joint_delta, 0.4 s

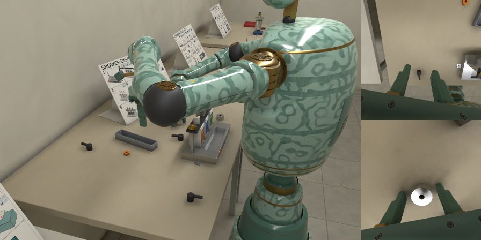R joints 74 19 -97 67 -127 82 44, 526 -120 14, 1 1 -100, -28 -96 -1, 58. L joints 99 78 -85 128 136 -118 -89, 350 338 270, 0 0 -100, 1 -100 0, 39. Torso joints 377. Base. Camera -217 1070 730, 47 -76 -45, -85 -52 0

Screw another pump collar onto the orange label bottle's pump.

R500499500497501500498467 B500500500
